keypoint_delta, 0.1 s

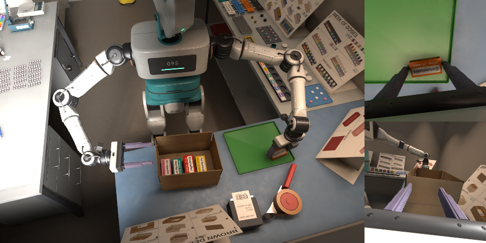R -156 924 428, 100 0 9, 9 1 -100, 76. L 464 1054 492, 0 100 0, 93 0 38, 101. Base. Camera 1086, -1 84 54, 100 1 0

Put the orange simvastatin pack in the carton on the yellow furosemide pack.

R500500500 L500501500496500499504500502
